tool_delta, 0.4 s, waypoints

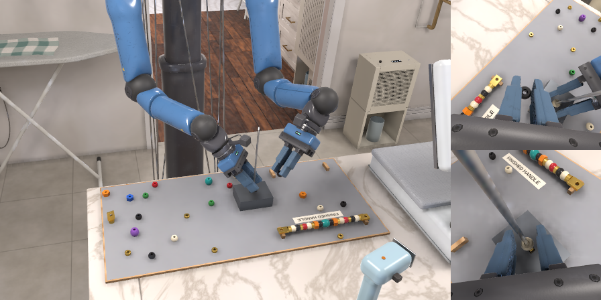R 115 848 1064, 68 71 -21, -30 0 -95, 32. L 176 753 1007, -51 71 -49, -68 1 73, 18. Base. Camera 921, 2 57 82, 100 -3 0

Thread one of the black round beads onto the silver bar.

R497499495500500500500 L531546416506500492494 B500500500
